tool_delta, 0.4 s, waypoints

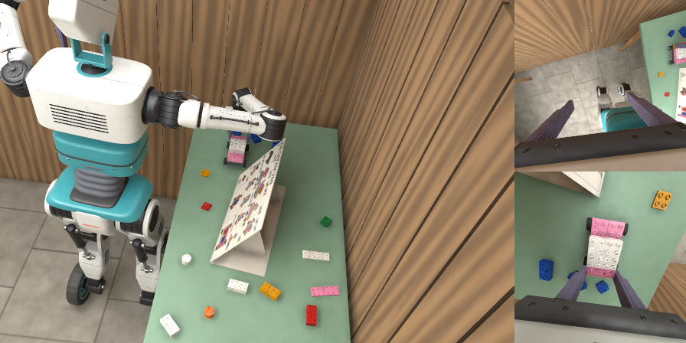R 74 1374 1444, 2 98 20, -100 0 10, 63. L -483 986 1404, 0 100 0, 98 0 -18, 128. Base. Camera 2182, 8 74 67, 99 -11 0

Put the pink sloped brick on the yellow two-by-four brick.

R500500501500500500511 L500500500 B500500500
